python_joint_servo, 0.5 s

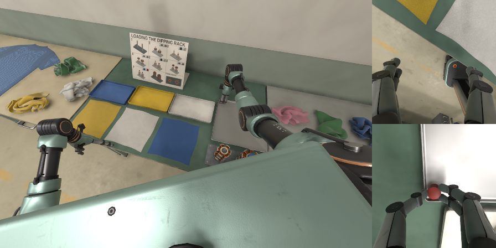R joints 42 16 46 12 -88 -167, 609 -394 28, 0 0 -100, -91 41 0, 19, tips 0 -20 145, 12 17 145, -12 16 145. L joints 3 35 102 36 -103 97, 430 401 63, 0 0 -100, 0 -100 0, 126, tips 0 75 145, 12 -74 147, -12 -74 147. Torso joints 761. Base. Camera 118 -15 704, 47 -11 -88, -23 -97 0
right.servo_j([0.728, 0.281, 0.801, 0.205, -1.544, -2.912])
right.gripper.move(0.019)
right.move_thumb(0.000, -0.020, 0.145)
right.move_index(0.012, 0.017, 0.145)
right.move_middle(-0.012, 0.016, 0.145)
left.servo_j([0.056, 0.616, 1.785, 0.633, -1.800, 1.697])
left.gripper.move(0.126)
left.move_thumb(0.000, 0.075, 0.145)
left.move_index(0.012, -0.074, 0.147)
left.move_middle(-0.012, -0.074, 0.147)
torso.move(0.761)
base.move(0.000, 0.000, 0.000)

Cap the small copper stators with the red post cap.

right.servo_j([0.728, 0.281, 0.806, 0.205, -1.550, -2.912])
right.gripper.move(0.004)
right.move_thumb(0.000, -0.005, 0.140)
right.move_index(0.012, 0.008, 0.143)
right.move_middle(-0.012, 0.007, 0.143)
left.servo_j([0.057, 0.614, 1.783, 0.631, -1.801, 1.696])
